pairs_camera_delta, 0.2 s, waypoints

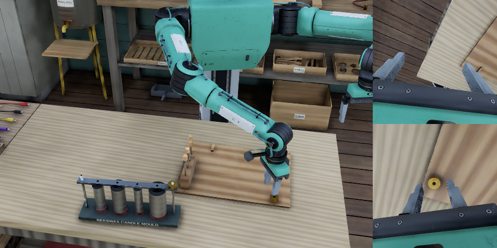R 284 208 1527, 0 81 59, -33 -55 76, 44. L 574 -23 1511, 1 81 59, -100 5 -6, 110. Camera 1923, -1 -81 -59

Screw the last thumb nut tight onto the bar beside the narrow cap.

R: position x=+16 y=+10 z=+11 rotation rx=+0.0 ry=-1.8 rz=-1.8 | L: position x=-1 y=+0 z=+0 rotation rx=+0.0 ry=+0.1 rz=+0.0
